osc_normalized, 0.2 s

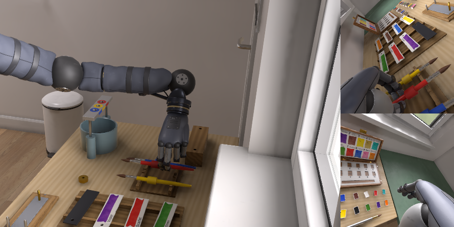R 437 62 1019, 0 0 -100, 100 0 0, 96, tips 15 -12 123, 21 106 124, 4 106 125, -13 107 122, -28 104 102. L 288 687 812, 0 1 -100, -69 72 1, 6, tips 15 -35 124, 24 -56 125, 6 -56 125, -10 -40 61, -21 -40 56. Base. Camera 1062 119 1411, -73 54 -42, 58 82 4

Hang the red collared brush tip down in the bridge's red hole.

[0.000, 0.000, 0.000, 0.000, 0.000, 0.000, -1.00, 0.000, 0.000, 0.000, 0.000, 0.000, 0.000, 0.000, 0.000, 0.000, 0.000, 0.000, 0.000, 0.000, 0.000, 0.000, -0.071, -0.016, 0.172, 0.138, -0.071, 0.051, 1.00, 0.000, 0.000, 0.000, 0.000, 0.000, 0.000, 0.000, 0.000, 0.000, 0.000, 0.000, -0.008, 0.000, -0.001, -0.006, 0.000, 0.000, 0.000]
